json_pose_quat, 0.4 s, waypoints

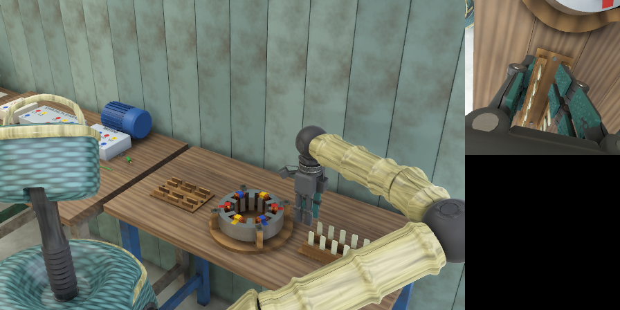R 659 -379 139, 0 0 -100, 93 -37 0, 31. Camera -534 -434 1007, 85 19 -50, 21 -98 -1
{"arm": {"position": [0.659, -0.379, 0.139], "rotation": [0.001, 0.829, 0.560, 0.000], "gripper": 0.031}}

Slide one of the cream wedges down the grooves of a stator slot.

{"arm": {"position": [0.659, -0.381, 0.136], "rotation": [0.002, 0.829, 0.559, -0.003]}}
